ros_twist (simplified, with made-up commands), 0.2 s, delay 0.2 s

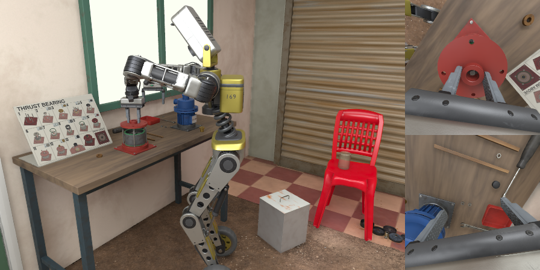R 420 -330 180, 0 0 -100, 100 0 0, 110. L 439 16 153, 0 0 -100, 100 0 0, 43. Base. Camera -91 1579 591, 10 -95 -31, -99 -11 0

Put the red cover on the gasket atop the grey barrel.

right_twist: {linear: {x: 0.000, y: 0.000, z: 0.000}, angular: {x: 0.00, y: 0.00, z: 0.00}}
right_gripper: {position: 0.110}
left_twist: {linear: {x: -0.002, y: 0.001, z: -0.064}, angular: {x: 0.00, y: 0.00, z: 0.00}}
left_gripper: {position: 0.031}
cmd_vel: {linear: {x: 0.000, y: 0.000}, angular: {z: 0.00}}
